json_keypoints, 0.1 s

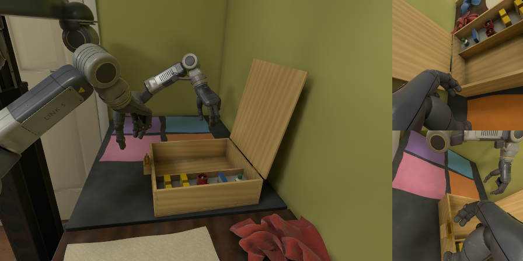R 371 -119 192, -1 -1 -100, 25 97 -1, 56, tips 15 11 124, 24 82 125, 7 82 125, -10 41 66, -21 39 59. L 571 186 146, 7 7 -100, -65 76 1, 56, tips 14 -11 125, 24 -82 125, 6 -82 126, -10 -40 66, -22 -39 60. Base. Camera 579 -656 469, -5 91 -40, 100 8 5
{"right": {"points": [371.8, -118.3, 312.2, 361.3, -156.0, 192.6, 380.5, -82.5, 191.9], "thumb": [14.8, 11.2, 124.2], "index": [23.6, 82.0, 125.0], "middle": [6.6, 82.3, 125.0], "ring": [-9.5, 40.5, 65.9], "little": [-21.4, 39.3, 59.4]}, "left": {"points": [562.6, 177.6, 265.5, 546.4, 214.7, 146.3, 595.9, 157.1, 145.9], "thumb": [14.5, -11.2, 124.5], "index": [23.7, -82.0, 125.2], "middle": [6.0, -82.2, 125.5], "ring": [-10.3, -40.0, 66.2], "little": [-21.7, -39.0, 59.9]}, "base": [0.0, 0.0, 0.000]}

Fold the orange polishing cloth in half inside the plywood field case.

{"right": {"points": [375.9, -74.8, 312.8, 368.4, -112.2, 192.9, 383.0, -37.7, 192.8], "thumb": [15.1, 11.3, 124.0], "index": [23.5, 82.2, 125.0], "ring": [-9.6, 40.6, 65.6], "little": [-21.6, 39.3, 59.4]}, "left": {"points": [567.7, 189.5, 260.2, 552.2, 227.3, 141.0, 598.4, 166.5, 140.2], "thumb": [14.6, -10.9, 124.5], "index": [23.7, -82.2, 125.2], "middle": [6.0, -82.6, 125.2], "ring": [-10.3, -40.0, 66.3], "little": [-21.4, -39.1, 59.9]}}
